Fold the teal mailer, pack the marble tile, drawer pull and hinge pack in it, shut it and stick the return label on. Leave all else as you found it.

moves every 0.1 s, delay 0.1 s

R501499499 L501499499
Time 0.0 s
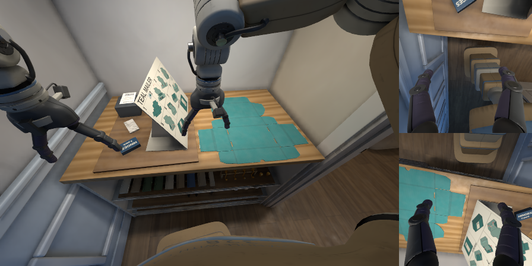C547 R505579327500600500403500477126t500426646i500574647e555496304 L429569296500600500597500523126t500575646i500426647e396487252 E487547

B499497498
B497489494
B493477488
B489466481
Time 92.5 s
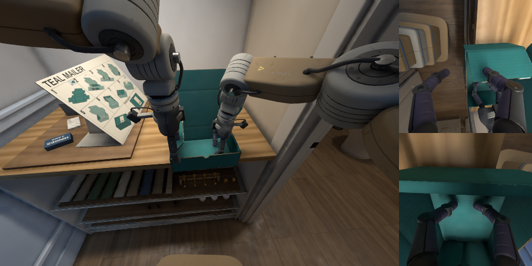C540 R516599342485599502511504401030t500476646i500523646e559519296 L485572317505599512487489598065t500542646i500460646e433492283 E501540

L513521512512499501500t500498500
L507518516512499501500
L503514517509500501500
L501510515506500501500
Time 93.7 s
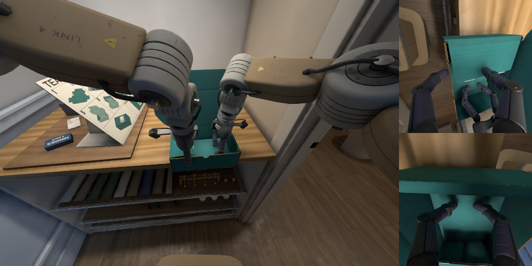C540 R516599343485599502511504401029t500476646i500522646e559519297 L490585327502594533486468594065t500541646i500459646e441497287 E501540

L497520502496500505500i500503500
L493518501493500506500t500497499i500505500
L489515501491500507500t500492499i500513499
L484513501489499507500t500486498i500520498
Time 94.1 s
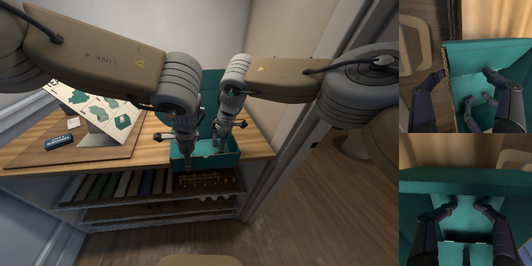C540 R516599343485599502511504401029t500476646i500522646e558519297 L488592327494597525488474596067t500541646i500457646e446502289 E501540

L483509499488501506500t500486498i500522497
L485504493489509504500t500494499i500515498
Ri500525505 L487500487492518503500t500502500i500508499
L489498488496525503500t500505501i500501500
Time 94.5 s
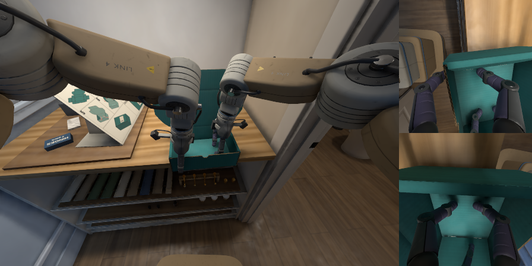C540 R516599343485599502511504401029t500476646i500522646e558519296 L483595325489599511498489599046t500530645i500467645e448505290 E501540

L490498492498529503500t500497500i500504500
L490498495499530503500t500505501i500493502
L490498496499530503500t500507500i500491501e491490495
L490499497499530503500t500508500e492490495
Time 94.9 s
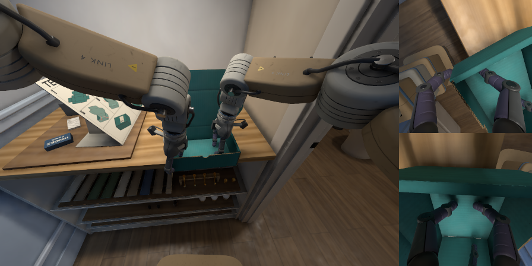C540 R516599342485599502511504401029t500476646i500522646e559519296 L479595322489599513539492592053t500537646i500467646e443501289 E501540

L491499500500529503500t500506500e492492496
L492499504501529503500e493494497
L493499508502529503500e495495497
L493499510502529504500t500499500
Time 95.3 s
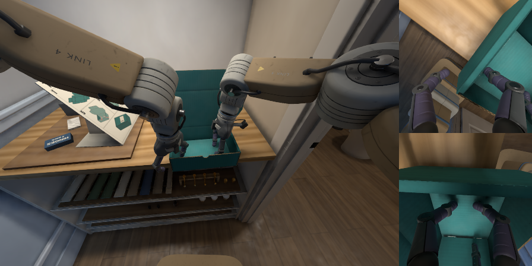C540 R516599343485599502511504401029t500476646i500522646e559519296 L475595323492598518575494566068t500544646i500460646e440498287 E501540

L493499510503528504500t500498500
L494499514507525505500t500497500e493502502
L495500518511521506500t500496500e496504504
L495501520513517506500
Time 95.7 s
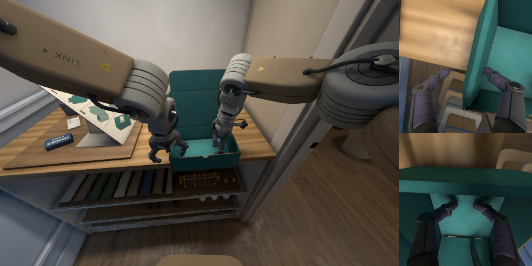C540 R516599342485599502511504401029t500476646i500522646e559519296 L473595329494596528595496532067t500544646i500460646e438496286 E501540

L495501519514513505500t500495500
L497501512509508503500e500505503
Lt500495500e499505503
hold
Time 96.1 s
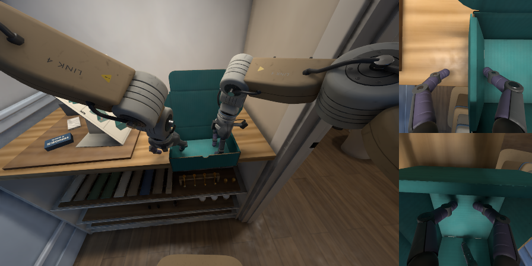C540 R516599343485599502511504401029t500476646i500522646e559519296 L472595336495590543599499515065t500542646i500460646e437497287 E501540

hold
Lt500496500
Le498505504
L500500499e492511509
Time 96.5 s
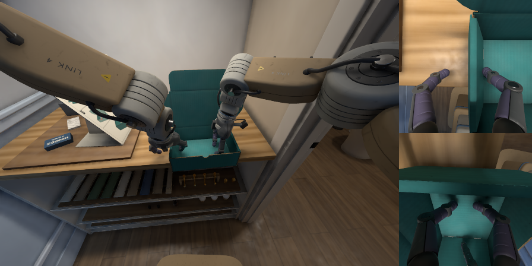C540 R516599342485599502511504401029t500476646i500522646e559519296 L472595336494590543599499515064t500541646i500460646e437497287 E501540

Le488517513
Li500502500e488520514
L501500502503500503500t500499500i500505500
L504500506506501506500t500501500e516509504
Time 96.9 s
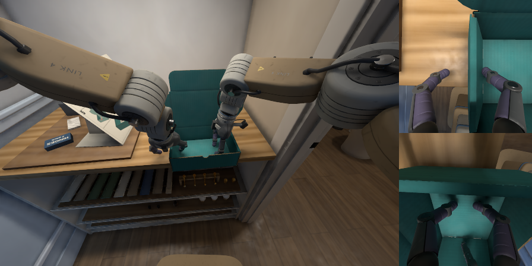C540 R516599342485599502511504401029t500476646i500522646e559519296 L472595336494590543599499516063t500540646i500461646e433503291 E501540

Ri500525505 L506501508508502508500t500501500i500505500
L506501508508502508500i500505500
L505501508507501508500i500505500
L505501508508501508500i500505500
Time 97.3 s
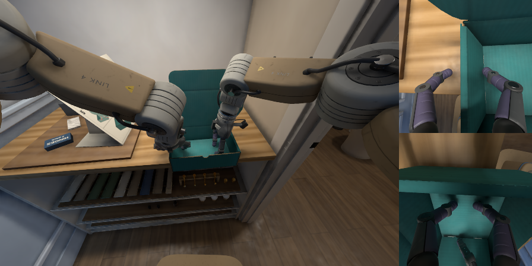C540 R516599342485599502511504401029t500476646i500522646e559519296 L474596340486584553599508513058t500541646i500467646e441506292 E501540

L505502508508502508500i500505500e530506495
L505502508508502508500i500505500e527509496
L504501505506501506500i500505500e517511500
L503501502i500505500e507511503
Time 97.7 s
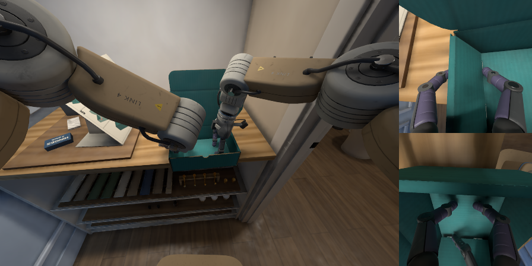C540 R516599342485599502511504401029t500476646i500522646e559519296 L475596344478576562597518513053t500541646i500472646e452508291 E501540

Li500505500e500506503
Li500505500
L498499499500500498500i500505500
L496498499500500495500i500501500
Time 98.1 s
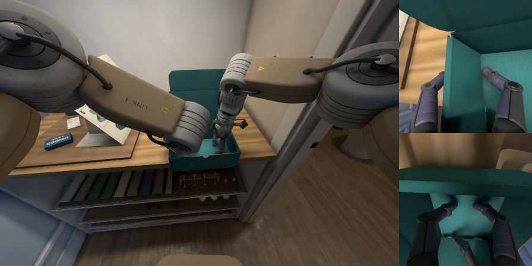C540 R516599342485599502511504401029t500476646i500522646e559519296 L476597344477575563597519513048t500542646i500478647e453510291 E501540

L495498499500500493500t500492499i500509497
L495498499501500492500t500483497i500520492
L496498498501500491500t500489499i500512496
L496498498501500491500t500490499i500512496
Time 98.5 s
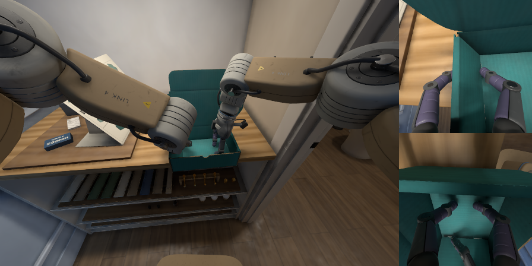C540 R516599342485599502511504401029t500476646i500522646e559519296 L474596344485576563599509513031t500533645i500486644e447509293 E501540

L497498498500500492500t500492499i500514496
L497499498501500492500t500491499e478503505
L498499499501500492500t500491498i500513496
L499499499501500492500t500491498i500514495
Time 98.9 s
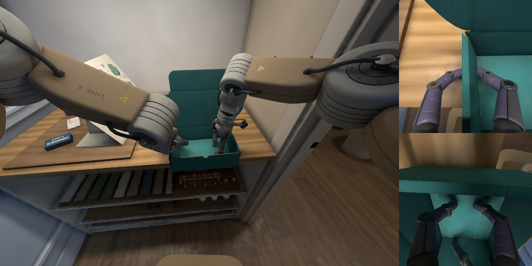C540 R516599342485599502511504401029t500476646i500522646e559519296 L473596344495576564599496513022t500529645i500491644e438509294 E501540

L500498499501500495500i500512496
Lt500489497i500514494
L500499499t500487496i500517491
L500499499t500490498i500513494
Lt500492498i500511495
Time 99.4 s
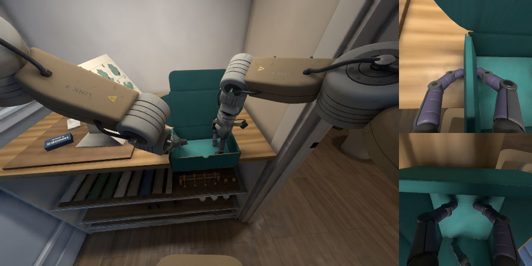C540 R516599342485599502511504401029t500476646i500522646e559519296 L473596344499576565599490513020t500528645i500492644e433509295 E501540

L500499499501500496500
L500499499502500492500
Ri500526505 L499499498502500489500t500491498i500512495
L499499498502500488500t500488497i500515493
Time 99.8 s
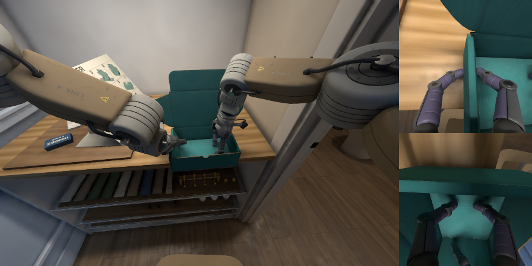C540 R516599342485599502511504401029t500476646i500522646e559519296 L473596344504575566598483513020t500528645i500492644e429510295 E501540

L499499498503499488500t500485496i500519491
L499499499503499490500t500483494i500521489
L500499499502500493500t500480493i500524486
Lt500478491i500527484
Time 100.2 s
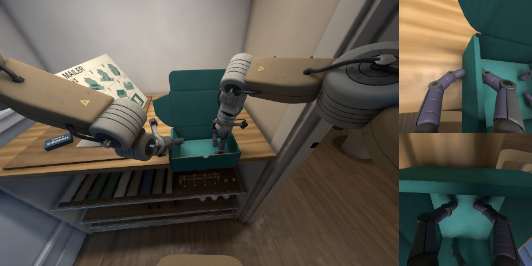C540 R516599342485599502511504401029t500476646i500522646e559519296 L472597344515571569594468513019t500528646i500493644e420512295 E501540

Lt500477491
hold
Lt500480492
hold
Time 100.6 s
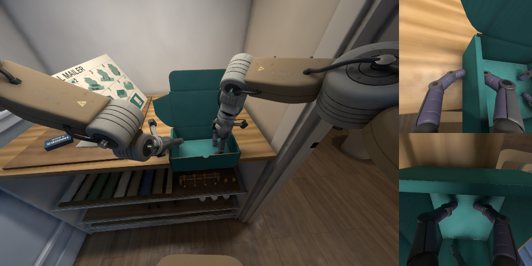C540 R516599342485599502511504401029t500476646i500522646e559519296 L472597344516571569593467513015t500525645i500493644e418513295 E501540

hold
hold
hold
Ri500525505
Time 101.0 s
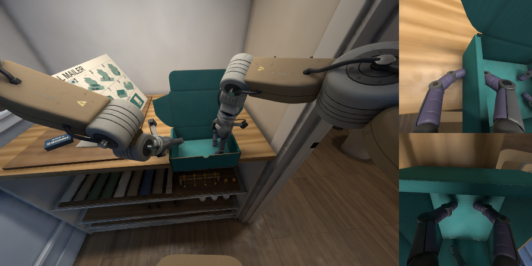C540 R516599342485599502511504401029t500476646i500522646e559519296 L472597344516571569593467513014t500524644i500494644e418513295 E501540

hold
hold
Le494510503
Le491517505
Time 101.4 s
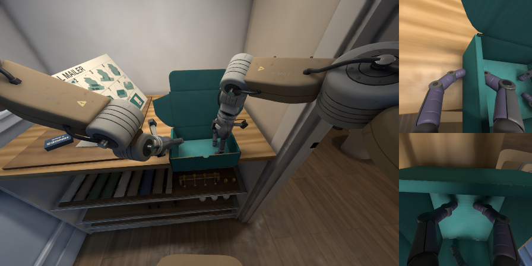C540 R516599342485599502511504401029t500476646i500522646e559519296 L472597344516571569593467513014t500524644i500494644e418513295 E501540

L502499499500500501500t500488496i500518491e495513504
L504499499499501508500t500497499i500504498
L506499499498501514500t500502500i500498500
L507499499497500516500t500504500i500496500e539488499
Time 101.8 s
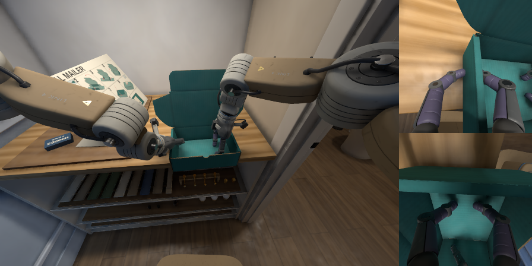C540 R516599342486599502511504401029t500476646i500522646e559519296 L473597344511572568596474512015t500524644i500493644e419517297 E501540

L506500499496500517500e540489497
L505500499496500518500e542491495
L505501499496500518500e543493493
L505500499497500518500i500503499e541497492
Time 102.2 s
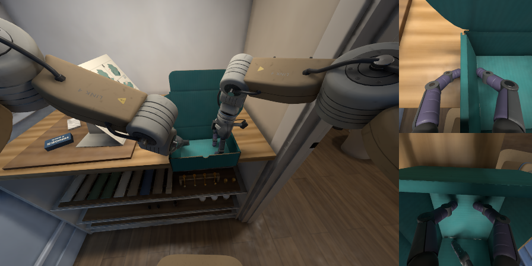C540 R516599342485599502511504401029t500476646i500522646e559519296 L474597344493576564599498513026t500529644i500486645e435512296 E501540

L505500500497501517500t500499500i500505499
L505500500497501517500e534512496
L505500499497500515500i500508498e530515497
L504500499498500509500i500509497e518510498
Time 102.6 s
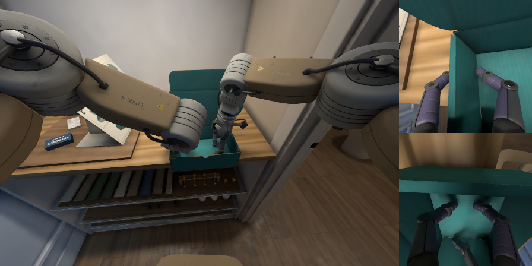C540 R516599343485599502511504401029t500476646i500522646e559519296 L475597344475575561597523512028t500528644i500484646e450513293 E501540

Li500511496e507506500
Lt500499500i500513495
hold
Lt500497500i500511496
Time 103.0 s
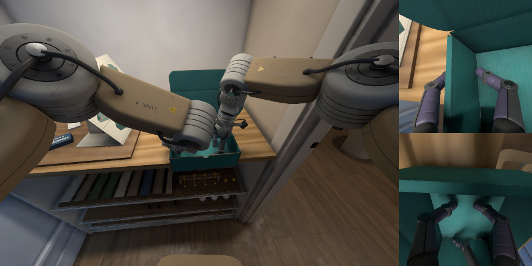C540 R516599343485599502511504401029t500476646i500522646e559519296 L475597344471575560595528512028t500528644i500484646e454515293 E501540

L501499499t500488498i500522491
L500498499t500479493i500533482e502497498
L499498498t500480493i500534481e501496498
L499497498t500481493i500535480e501496498
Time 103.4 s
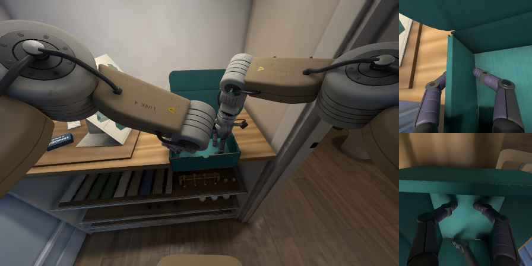C540 R516599342485599502511504401029t500476646i500522646e559519296 L475597344471575560595528512018t500521644i500487646e454514293 E501540

L500497498i500534480e501496498
L501496498i500532481e501496498
L501496498t500489495i500529482
Lt500491496
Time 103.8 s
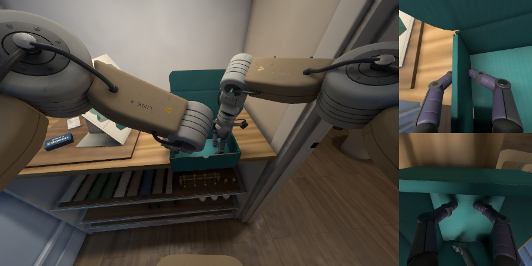C540 R516599342485599502511504401029t500476646i500523646e559519296 L473597344471575560595528512004t500514642i500493644e454513292 E501540

L501496498
L501495498500500499500i500527483
L502495499501500496500t500486495i500530482e494494499
L502495499501500493500t500485494e489492500
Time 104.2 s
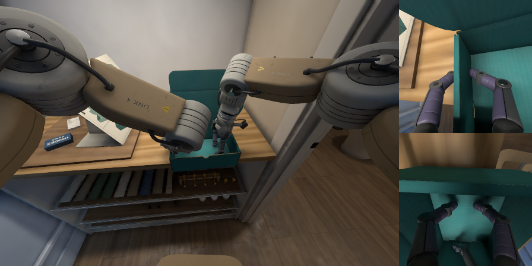C540 R516599342485599502511504401029t500476646i500523646e559519296 L473597343472575560596526512004t500515642i500494644e453512292 E501540

L502495499502500491500i500530481e484493502
L501495499502500490500e481495503
Ri500524505 L501495499502500490500
L502495499502500490500
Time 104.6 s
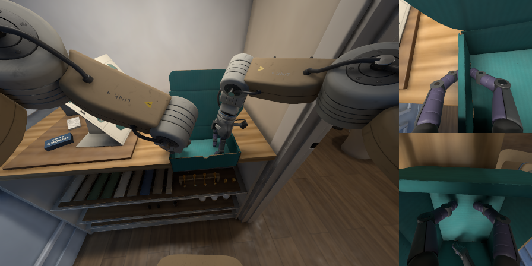C540 R516599342485599502511504401029t500476646i500522646e559519296 L473596343482577561598514512004t500515643i500495645e447509293 E501540

L502495499502500490500
L502495498502501491500
hold
R500511497 L503495499501500498500
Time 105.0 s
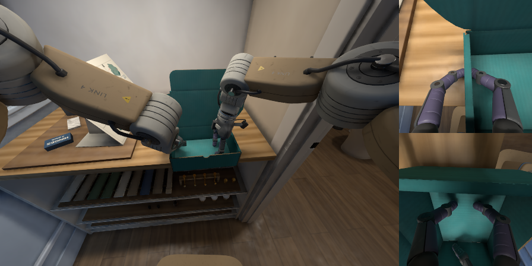C540 R516599342485599502511504401030t500476646i500523646e559519296 L473596343491577563599501512003t500515644i500495645e439508294 E501540

hold
hold
L504497498504499501500t500486494i500526484
L505499497508499502500t500490496i500521488
